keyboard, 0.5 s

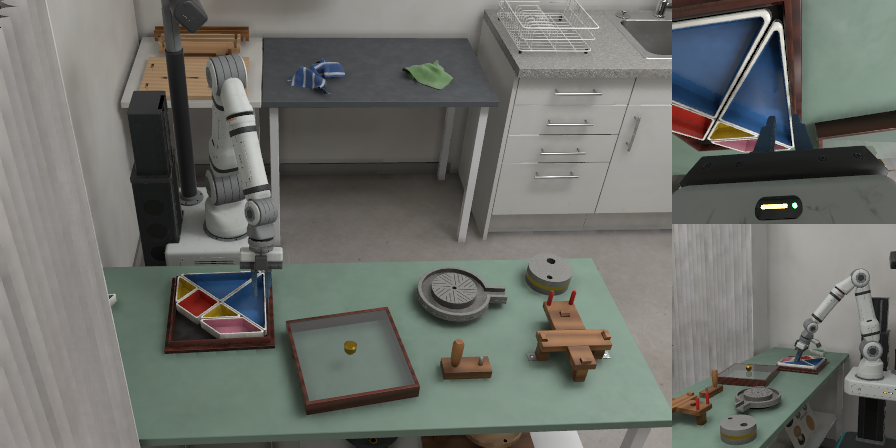R -154 1353 1451, 0 93 -37, 100 2 7, 22. Base. Camera 1419, 2 61 79, 100 -3 0

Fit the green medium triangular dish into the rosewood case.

> a104 r19 w1 e19
